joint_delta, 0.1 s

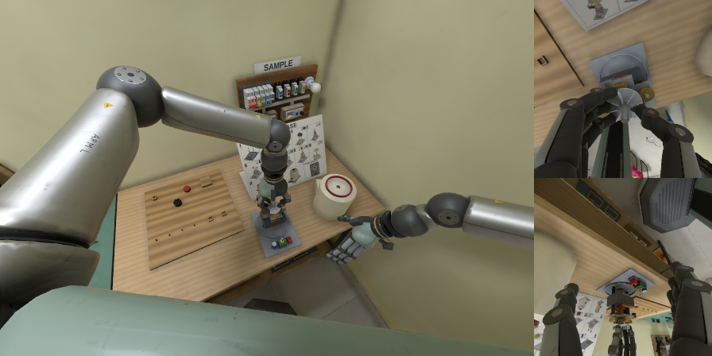R joints 91 70 -123 125 -37 -4 -29, 399 -207 948, 12 46 -88, -97 25 0, 126, tips 0 -76 145, 23 74 147, 0 74 147, -23 74 146. L joints 98 12 -116 96 -64 8 -92, 483 27 978, -5 -1 -100, 7 -100 1, 32, tips 0 25 144, 23 -16 146, 0 -25 146, -23 -17 147. Torso joints 851. Base. Head 7 51. Camera 128 7 1572, 62 7 -78, 11 -99 0

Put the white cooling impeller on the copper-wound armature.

R500498501498499502501500t500500500i500500500m500501500r500499500 L491497494492505496495485t500482494i500510496m500509498r500510496 B500500500
